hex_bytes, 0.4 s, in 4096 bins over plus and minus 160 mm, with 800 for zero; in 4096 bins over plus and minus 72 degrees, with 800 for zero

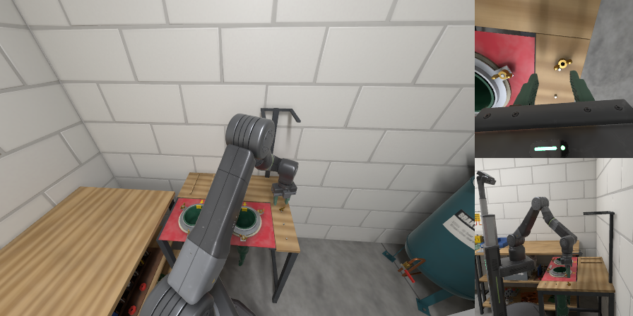R 226 656 554, 0 100 0, 99 0 12, 51. Camera 728, 0 56 83, 100 0 0

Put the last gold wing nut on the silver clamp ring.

8008CB8FB7FC7FA61F8A6
